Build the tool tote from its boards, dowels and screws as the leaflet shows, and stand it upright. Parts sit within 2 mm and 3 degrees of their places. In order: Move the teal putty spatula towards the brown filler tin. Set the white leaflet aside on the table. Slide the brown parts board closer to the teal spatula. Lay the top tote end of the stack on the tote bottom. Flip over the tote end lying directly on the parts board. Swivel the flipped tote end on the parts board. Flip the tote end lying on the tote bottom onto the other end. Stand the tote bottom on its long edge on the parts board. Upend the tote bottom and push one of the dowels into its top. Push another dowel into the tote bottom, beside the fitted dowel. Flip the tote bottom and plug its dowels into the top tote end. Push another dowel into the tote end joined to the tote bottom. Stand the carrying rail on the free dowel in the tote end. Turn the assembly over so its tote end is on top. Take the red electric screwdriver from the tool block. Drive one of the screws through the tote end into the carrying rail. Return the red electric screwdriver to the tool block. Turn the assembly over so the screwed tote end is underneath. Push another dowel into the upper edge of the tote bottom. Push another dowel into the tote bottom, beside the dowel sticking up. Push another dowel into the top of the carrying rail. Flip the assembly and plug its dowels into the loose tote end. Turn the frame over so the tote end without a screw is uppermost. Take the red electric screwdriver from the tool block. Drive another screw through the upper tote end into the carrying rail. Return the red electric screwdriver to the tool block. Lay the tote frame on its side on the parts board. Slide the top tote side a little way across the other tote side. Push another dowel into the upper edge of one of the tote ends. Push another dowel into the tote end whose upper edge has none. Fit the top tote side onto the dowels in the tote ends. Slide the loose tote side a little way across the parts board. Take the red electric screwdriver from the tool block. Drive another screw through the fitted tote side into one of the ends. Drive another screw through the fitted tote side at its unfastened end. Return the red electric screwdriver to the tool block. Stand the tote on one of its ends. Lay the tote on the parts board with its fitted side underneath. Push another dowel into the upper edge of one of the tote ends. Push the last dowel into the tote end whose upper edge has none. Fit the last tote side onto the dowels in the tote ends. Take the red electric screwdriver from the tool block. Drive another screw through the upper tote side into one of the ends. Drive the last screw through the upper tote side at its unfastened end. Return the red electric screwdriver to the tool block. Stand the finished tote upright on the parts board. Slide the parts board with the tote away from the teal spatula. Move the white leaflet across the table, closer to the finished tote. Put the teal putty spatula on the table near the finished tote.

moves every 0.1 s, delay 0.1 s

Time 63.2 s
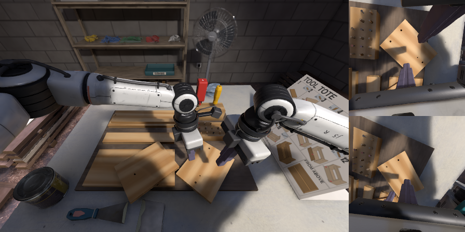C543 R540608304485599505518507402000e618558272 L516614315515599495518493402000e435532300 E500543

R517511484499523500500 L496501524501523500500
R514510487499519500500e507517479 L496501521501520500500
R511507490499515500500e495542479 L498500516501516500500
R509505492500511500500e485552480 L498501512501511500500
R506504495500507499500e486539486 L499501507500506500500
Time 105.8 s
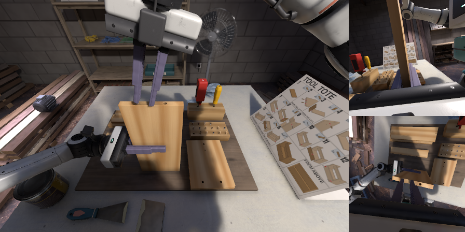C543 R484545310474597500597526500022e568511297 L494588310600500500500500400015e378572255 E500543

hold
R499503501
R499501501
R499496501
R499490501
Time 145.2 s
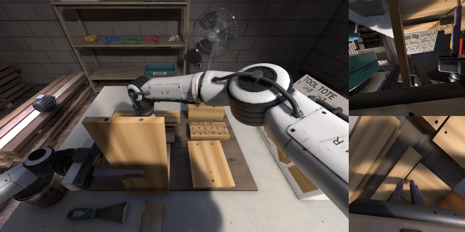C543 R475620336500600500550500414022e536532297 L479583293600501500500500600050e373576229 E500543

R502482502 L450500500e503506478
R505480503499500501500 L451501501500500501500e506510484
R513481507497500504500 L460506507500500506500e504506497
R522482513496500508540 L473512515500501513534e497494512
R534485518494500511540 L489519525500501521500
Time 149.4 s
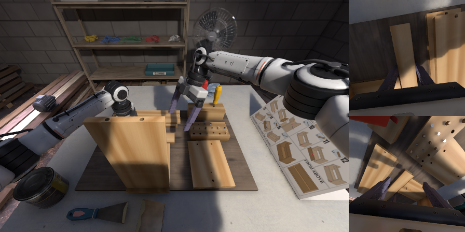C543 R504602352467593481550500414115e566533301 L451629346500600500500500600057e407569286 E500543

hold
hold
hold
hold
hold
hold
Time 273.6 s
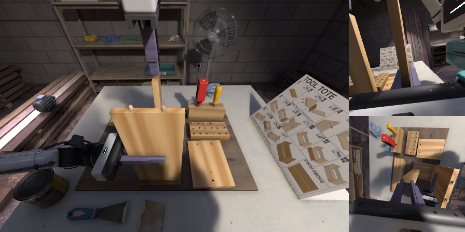C543 R488538335500596527500527404023e549479274 L494585300600499500500500400015e373549261 E500543

R500515500
R500516500
R501516501
R501516501
R500517501
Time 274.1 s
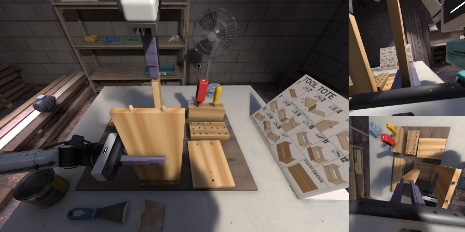C543 R488539335499596528500528404023e550479275 L494585300600499500500500400015e373549261 E500543

R501518501
R501519501
R501519502
R501520502
R501521502
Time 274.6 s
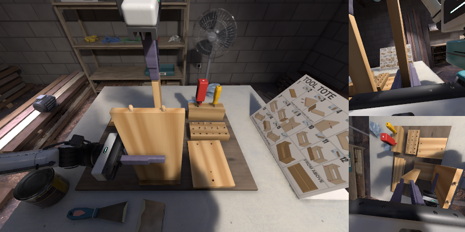C542 R487541335499596529500529404022e550479275 L494585300600499500500500400015e374549261 E500543

R501521502
R501520502
R501517502
R502511502
R502506502
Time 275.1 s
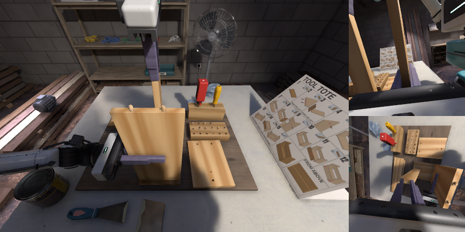C542 R487541335499596528500528404023e550479275 L494585300600499500500500400015e374549261 E500543

R501505503
hold
hold
hold
hold
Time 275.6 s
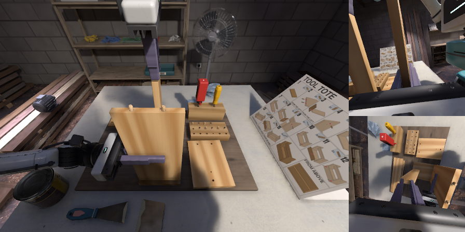C543 R488541335500596526500526404022e550480275 L494585300600499500500500400015e373549261 E500543

hold
R500508501
R500510501
R500513501
R500517501
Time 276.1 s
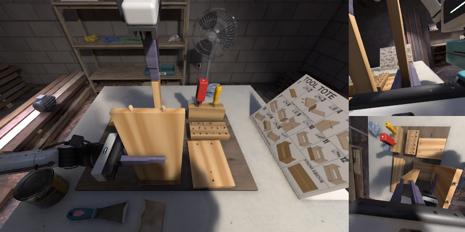C543 R488541335499596527500527404022e550480275 L494585300600499500500500400015e373549261 E500543

R501519501
R501520502
R501521502
R501523502
R502524502
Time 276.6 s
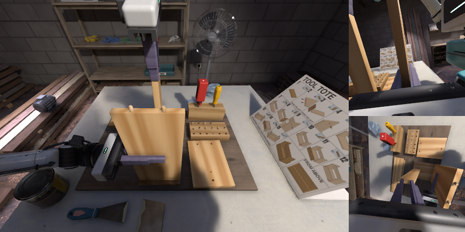C542 R487541335499596528500528404022e550480275 L494585300600499500500500400015e373549261 E500543

R502524502
R501521502
R501516502
R501511502
R501506503
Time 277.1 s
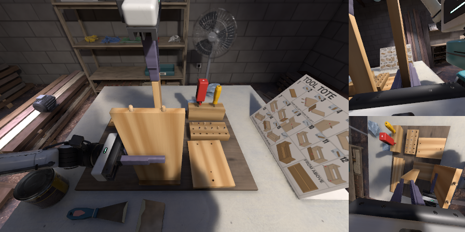C542 R487541335499596527500527404022e550480275 L494585300600499500500500400015e373549261 E500543

R501504503
hold
hold
hold
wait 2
R501503502
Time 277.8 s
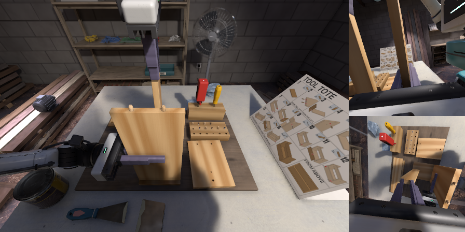C543 R488541335500597526500526403022e550480275 L494585300600499500500500400015e373549261 E500543

R501501501
R500496501
R500490501
R502485498500500501500 L500498500
R505485496499499503500 L500495500501500500500
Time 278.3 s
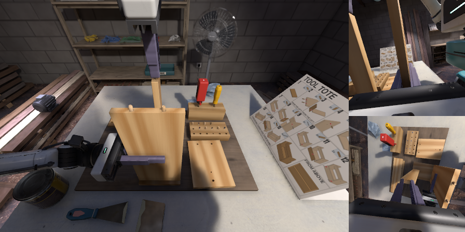C543 R488538335500597525500525403022e549480275 L494585299600499500500500400015e373549260 E500543

R514493491496498507500 L502489501504500500500
R523504485493498512540 L505483503510500500500
R532514478490497517540 L510479508521501499500
R538522472488496521540 L515477512530501499500
R542525470487496523540e588527493 L518477514534500499500
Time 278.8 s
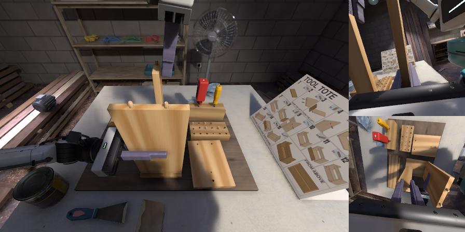C543 R498538329482597516500516401022e571479274 L496579301600500500500515401015e374548261 E500543

R543525470487496523540 L518477514535499500500
R543525471487496522540 L517479514535499500500
R544526472488497520540 L517483515535499499500
R544528476490499517521 L517490515534499499500
R545530480492502512500 L517495514534499500500
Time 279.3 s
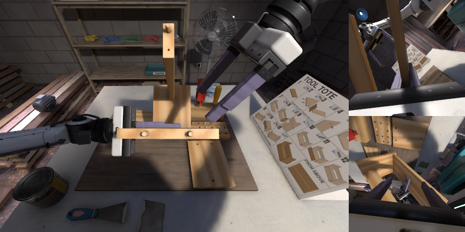C543 R521551313443582493505494400113e615501266 L506568309600499500500572431015e378550268 E500543

R545534486495505506500 L517497514535499500500e514507515
R545537490498508502500 L518497514535499500500e514507514
R546540495501510497500 L518498514535499501500e515512512
R547542498502512493500 L517499513535499501500e516512512
R547543499503514491500 L517498514534499500500
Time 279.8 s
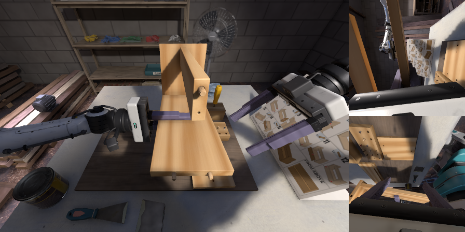C543 R546571306433574496494489401115e634523247 L516567318600500501500599490015e386556276 E500543

R547543500503514490500 L517498514534499500500
R545542500503514491500 L518498513534499501500
R542539500503513492500 L517498513534499501500
R531528500502509493500 L517499514533499500500
R519517500501506495500 L517502514533499500500
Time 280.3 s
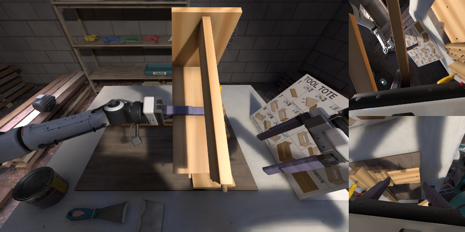C543 R571594306446583517467497406115e639539226 L525566325600501502498584554015e396562282 E500543

R509508500 L517504514533499500500
L518506513532499501500
L518507513532499501500
L517507513531499501500
L514509511526499500500
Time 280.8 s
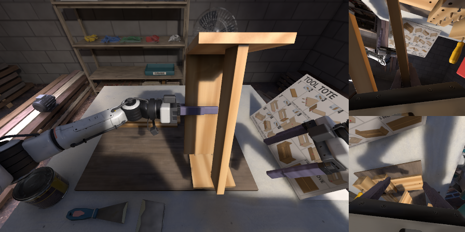C543 R576598306451585520462500408115e639542223 L535569333600501503497533594015e408570286 E500543

L511511508520499500500
L507513505511499500500
L503513502
L501510500
L500506499497500500500
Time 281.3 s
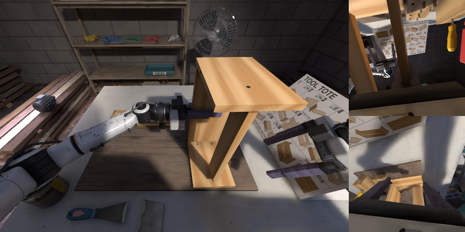C543 R576598306451585520462500408115e639542223 L540576337600501504496499600015e416578285 E500543

hold
hold
hold
hold
hold
hold
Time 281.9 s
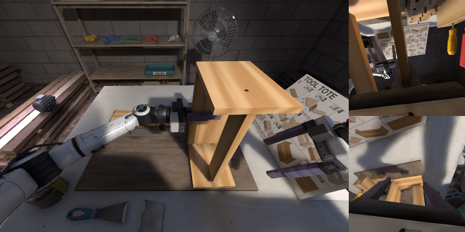C543 R576598306451585520462500408115e639542223 L540578337600501504496500600015e417578285 E500543

hold
L501500500e500497502
L501501501
L502502501
L502503501
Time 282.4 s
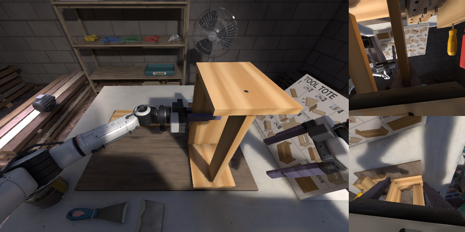C543 R576598306451585520462500408115e639542223 L541579337600501504496500600015e417578285 E500543

L502504500
L501504500
L500504500
L500505499
hold
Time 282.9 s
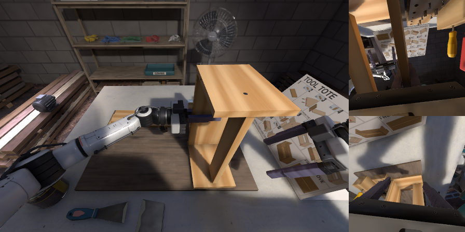C543 R576598306451585520462500408115e639542223 L541581338600501504496500600015e418579285 E500543

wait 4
L500503499
L500501499
L500498499
L500495499
L500496499
L500498500
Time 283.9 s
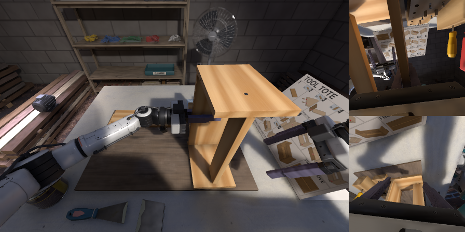C543 R576598306451585520462500408115e639542223 L541581337600501504496500600015e418579285 E500543

L500500501
R500500500 L500502500
L500504500
L500505500
hold
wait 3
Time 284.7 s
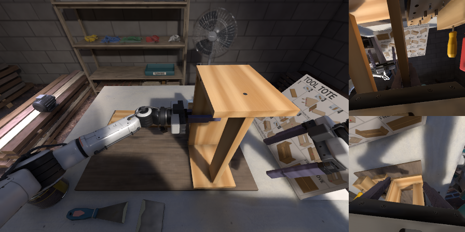C543 R576598306451585520462500408115e639542223 L541581338600501504496501600015e418579285 E500543

hold
L500503500
L500501500
L500498500
L500495500
L500496500
L500497500
L500500499
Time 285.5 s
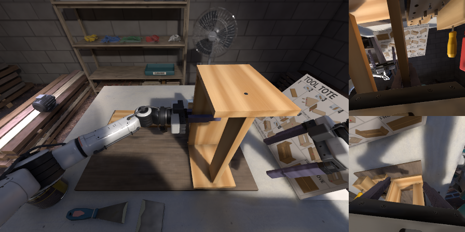C543 R576598306451585520462500408115e639542223 L541581338600501504496500600015e418579285 E500543

L500502499
L500504499
L500505499
hold
hold
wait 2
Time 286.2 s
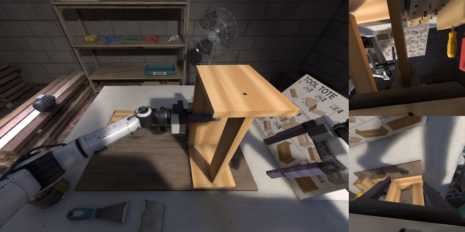C543 R576598306451585520462500408115e639542223 L541581338600501504496501600015e418579285 E500543

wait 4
L500504499
L500503500
hold
L501502499
hold
hold
L500501498
L500501497
L499501498
L498501499
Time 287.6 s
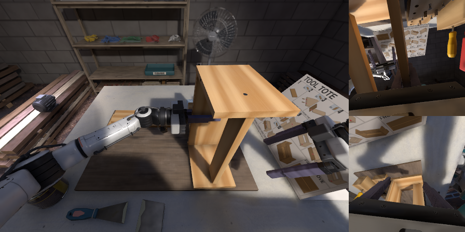C543 R576598306451585520462500408115e639542223 L541581338600501504496500600015e418579284 E500543

hold
hold
L498501501499501501500
L499501502
L499501502499500501500
L499501503
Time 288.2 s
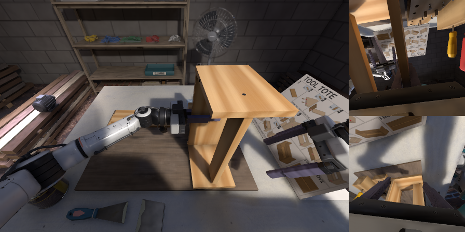C543 R576598306451585520462500408115e639542223 L541581338600501504496500600015e418579285 E500543

L500501504
L501501504
L501501503
L501501502
L502501501
